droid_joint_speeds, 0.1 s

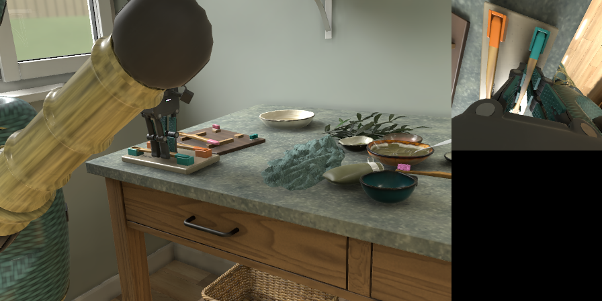R joints 137 43 77 133 -51 -83 -39, 436 -79 44, 0 0 -100, -85 -53 0, 13. Torso joints 333. Camera 227 -1087 327, 32 90 -28, 93 -35 -6

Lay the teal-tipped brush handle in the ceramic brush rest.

[0.00, 0.00, 0.00, 0.01, -0.01, 0.01, 0.00, 0.72, 0.000]
